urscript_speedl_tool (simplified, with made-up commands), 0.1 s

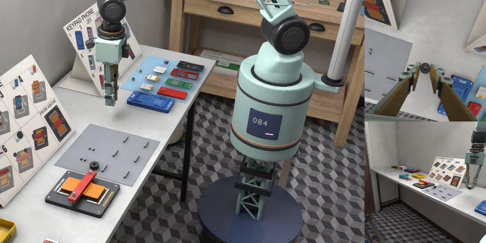R -187 961 1546, -1 100 0, 14 1 99, 29. Camera 1051, 4 56 83, 100 -7 0

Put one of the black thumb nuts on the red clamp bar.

speedl(in_tool([0.003, -0.211, -0.089, -0.06, -0.02, -0.34]), a=5)
rq_move(226)
